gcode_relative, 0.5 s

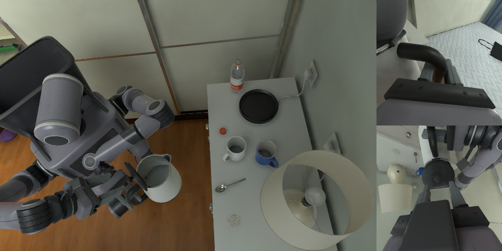R 422 -11 1153, 1 71 -71, -100 2 0, 50. L 439 -19 964, 91 0 -41, 0 -100 1, 29. Camera 773 88 1843, -41 24 -88, 70 70 -13

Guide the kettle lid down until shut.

T1 G91 G1 X4.1 Y24.5 Z-31.7 A-0.6 B2.0 C-1.0 S49.5
T2 G91 G1 X-0.2 Y0.0 Z-0.2 A-0.1 B-0.2 C-0.1 S0.3
